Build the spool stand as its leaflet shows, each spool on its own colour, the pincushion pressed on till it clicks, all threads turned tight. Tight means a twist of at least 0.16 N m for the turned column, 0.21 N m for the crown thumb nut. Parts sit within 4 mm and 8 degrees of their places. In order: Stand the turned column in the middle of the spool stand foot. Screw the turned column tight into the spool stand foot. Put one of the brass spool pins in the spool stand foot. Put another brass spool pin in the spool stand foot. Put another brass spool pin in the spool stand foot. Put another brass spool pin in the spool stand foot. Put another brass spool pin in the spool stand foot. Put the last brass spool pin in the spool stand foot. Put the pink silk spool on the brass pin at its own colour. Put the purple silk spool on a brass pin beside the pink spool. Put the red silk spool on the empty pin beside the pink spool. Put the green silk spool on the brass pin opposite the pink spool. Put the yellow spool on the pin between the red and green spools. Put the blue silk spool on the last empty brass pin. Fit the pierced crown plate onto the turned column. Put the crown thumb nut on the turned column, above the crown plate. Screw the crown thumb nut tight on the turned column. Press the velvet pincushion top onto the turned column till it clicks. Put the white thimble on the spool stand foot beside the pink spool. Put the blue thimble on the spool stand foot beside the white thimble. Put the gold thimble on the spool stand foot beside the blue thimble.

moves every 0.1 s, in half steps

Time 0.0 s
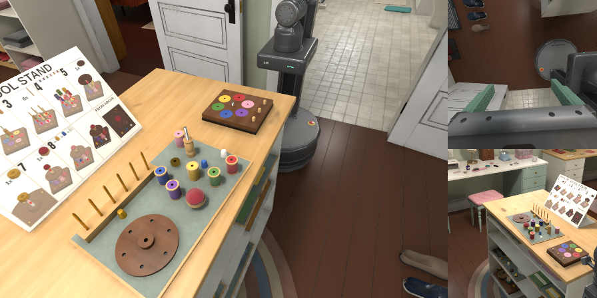C545 R660564507500600500411500545110e593498572

R498500500
B500502498
B500506493
B500512487
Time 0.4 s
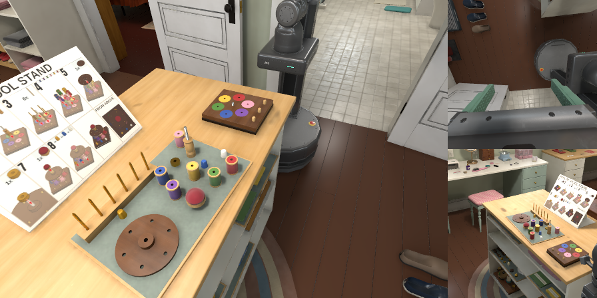C545 R660564506500600500411500547110e594498571

B500518480
B501524473
B501530466
B501535460
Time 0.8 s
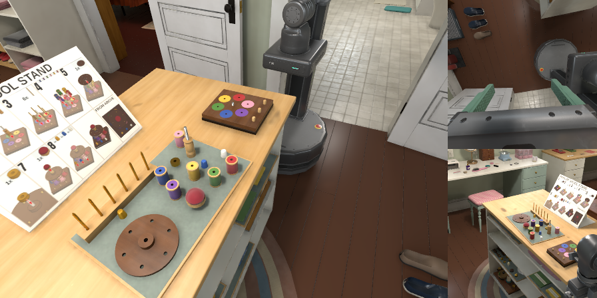C545 R661564494500600500416500554110e601498565

B501540455
B502545449
R498498500 B502550443
B503554439
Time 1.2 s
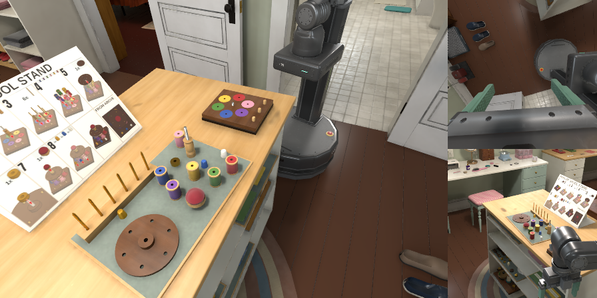C545 R661564472500600500426500567110e613498553

B504558435
B504561430
B504565426
B504567424
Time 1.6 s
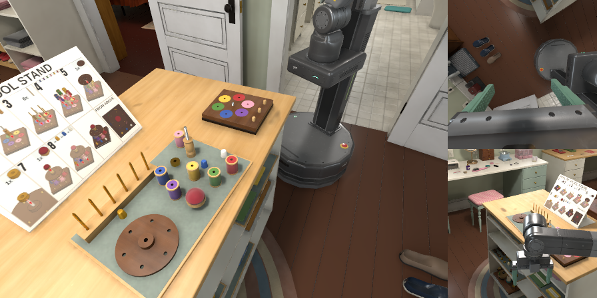C545 R655564440500600500444500583110e628498528

B505569421
B505571419
B505573418
B505573417
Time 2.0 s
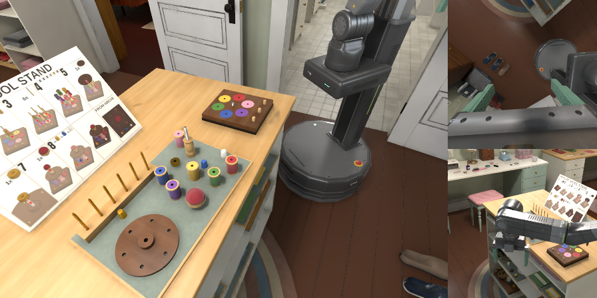C545 R643564413500600500463500593110e635498508

B506573416
B506573417
B505573418
R498500502 B505571419
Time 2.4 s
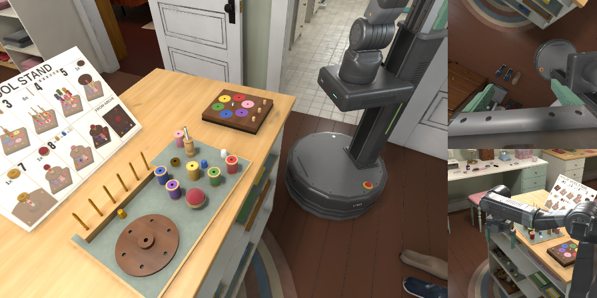C545 R621564386500600500488500599110e637498481

B505569421
B504567424
B504565427
B504562430
